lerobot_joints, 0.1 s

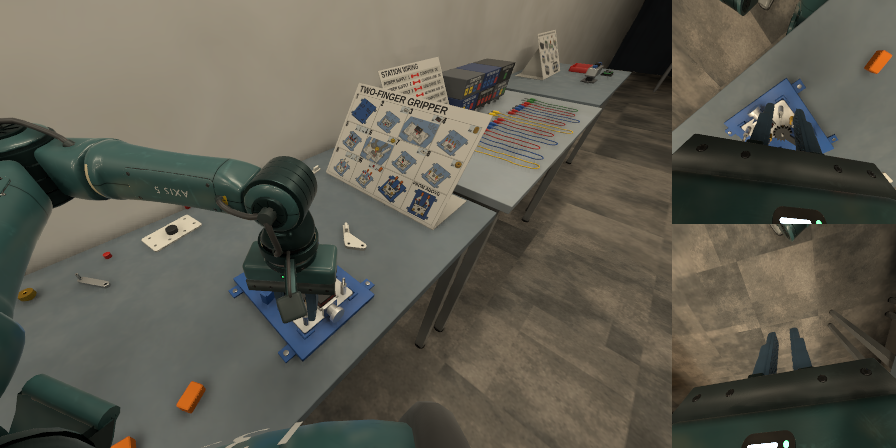R joints 95 85 -83 127 -83 99 -109, 329 -350 170, 0 0 -100, 48 88 0, 18. L joints 93 47 -92 133 -88 89 -82, 316 145 118, -1 0 -100, -22 98 0, 28. Torso joints 346. Base. Head 17 40. Camera 111 25 483, 73 22 -64, 29 -96 0
{"right_j1.pos": 94.7, "right_j2.pos": 84.6, "right_j3.pos": -82.9, "right_j4.pos": 126.7, "right_j5.pos": -82.6, "right_j6.pos": 99.4, "right_j7.pos": -108.5, "right_grip.pos": 16, "left_j1.pos": 92.7, "left_j2.pos": 47.3, "left_j3.pos": -91.9, "left_j4.pos": 132.8, "left_j5.pos": -87.9, "left_j6.pos": 88.7, "left_j7.pos": -82.0, "left_grip.pos": 25, "t1.pos": 346.1, "forward.pos": 0.0, "left.pos": 0.0, "turn_left.pos": 0.0, "pan.pos": 17.0, "tilt.pos": 40.2}

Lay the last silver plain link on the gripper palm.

{"right_j1.pos": 94.7, "right_j2.pos": 84.5, "right_j3.pos": -82.9, "right_j4.pos": 126.7, "right_j5.pos": -82.6, "right_j6.pos": 99.5, "right_j7.pos": -108.5, "right_grip.pos": 16, "left_j1.pos": 94.3, "left_j2.pos": 60.4, "left_j3.pos": -93.8, "left_j4.pos": 135.2, "left_j5.pos": -87.9, "left_j6.pos": 88.8, "left_j7.pos": -82.2, "left_grip.pos": 25, "t1.pos": 345.9, "forward.pos": 0.2, "left.pos": -0.1, "turn_left.pos": 0.0, "pan.pos": 16.8, "tilt.pos": 40.2}
